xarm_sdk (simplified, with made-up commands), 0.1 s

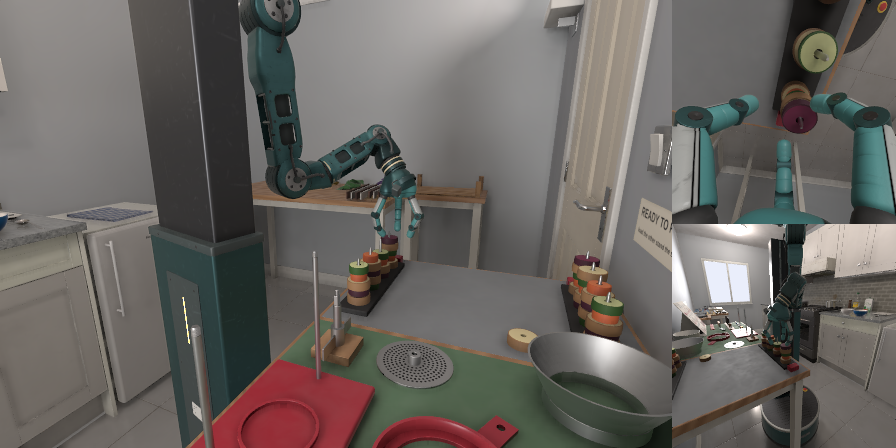R 337 -166 980, 0 0 -100, 4 100 0, 62, tips 0 -39 152, 35 20 152, -34 20 152. Base. Camera -469 -625 1231, 75 62 -25, 64 -77 -2
arm.set_servo_cartesian([336.6, -165.5, 979.8, 179.8, 0.1, 177.5])
arm.set_gripper_position(359)
arm.move_thumb(0.0, -38.9, 152.3)
arm.move_index(34.7, 20.0, 152.0)
arm.move_middle(-34.3, 19.8, 152.2)
base.move(0.0, 0.0, 0.0)

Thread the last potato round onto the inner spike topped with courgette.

arm.set_servo_cartesian([329.9, -218.9, 982.4, 179.9, 0.0, 177.5])
arm.set_gripper_position(371)
arm.move_thumb(0.0, -40.2, 152.5)
arm.move_index(35.3, 20.5, 151.9)
arm.move_middle(-35.0, 20.3, 152.2)
